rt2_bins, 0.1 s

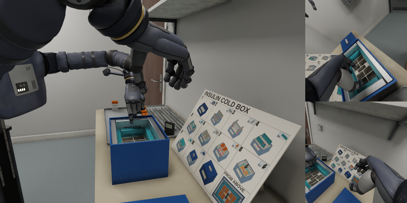R 685 -309 370, -5 47 -88, 78 57 26, 44, tips 15 17 124, 21 76 125, 4 76 125, -13 76 121, -27 79 109. L 549 17 167, 0 9 -100, -30 95 8, 22, tips 15 -21 124, 15 -73 126, 7 -43 74, -10 -40 66, -22 -39 59. Base. Camera 723 -671 435, -12 95 -27, 99 13 2

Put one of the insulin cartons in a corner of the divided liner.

0 128 128 128 128 128 128 140 128 128 128 128 128 128 128 128 128 128 128 128 128 128 128 124 134 132 132 128 142 197 128 128 128 128 128 128 128 128 128 128 128 128 128 128 128 128 128 128
